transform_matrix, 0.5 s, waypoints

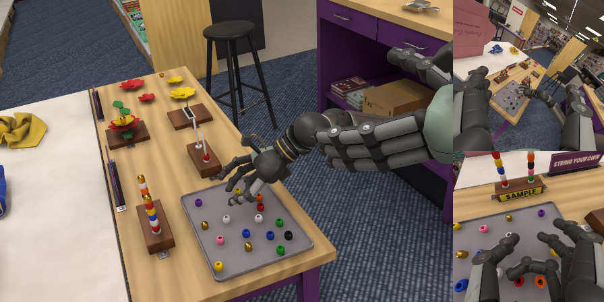R 699 -157 52, 80 15 -59, 20 -98 3, 30, tips 0 -25 145, 23 49 147, 0 23 147, -23 -22 98. L 475 173 433, 70 -70 -15, -60 -68 41, 126, tips 0 76 145, 23 -74 147, 0 -74 147, -23 -74 147. Base. Camera 571 630 668, 14 -84 -53, -99 -8 -12
right matrix: 0.569 0.204 0.797 0.699 0.143 -0.979 0.149 -0.157 0.810 0.029 -0.586 0.052; gripper: 0.030; thumb: 0.000 -0.025 0.145; index: 0.023 0.049 0.147; middle: 0.000 0.023 0.147; ring: -0.023 -0.022 0.098
left matrix: 0.387 -0.605 0.696 0.475 0.194 -0.685 -0.702 0.173 0.902 0.406 -0.148 0.433; gripper: 0.126; thumb: 0.000 0.076 0.145; index: 0.023 -0.074 0.147; middle: 0.000 -0.074 0.147; ring: -0.023 -0.074 0.147
base: 0.000 0.000 0.000

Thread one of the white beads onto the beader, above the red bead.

right matrix: 0.570 0.203 0.796 0.696 0.145 -0.979 0.146 -0.111 0.809 0.032 -0.587 0.050; gripper: 0.029
left matrix: 0.386 -0.605 0.696 0.475 0.193 -0.685 -0.702 0.173 0.902 0.405 -0.148 0.433
